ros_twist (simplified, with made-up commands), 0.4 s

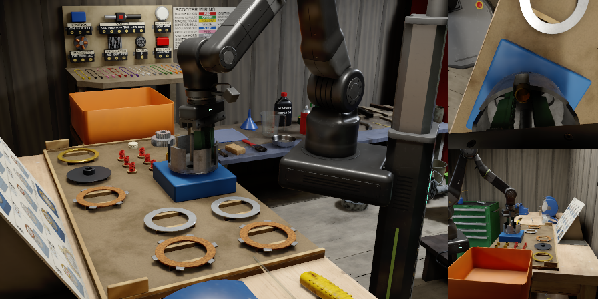R 253 397 976, -9 2 -100, 16 99 0, 19. Base. Camera -251 1359 1357, 41 -86 -32, -90 -43 2

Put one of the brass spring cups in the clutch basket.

twist: {linear: {x: -0.002, y: 0.001, z: -0.009}, angular: {x: 0.00, y: 0.00, z: 0.00}}
gripper: {position: 0.034}
cmd_vel: {linear: {x: 0.000, y: 0.000}, angular: {z: 0.000}}
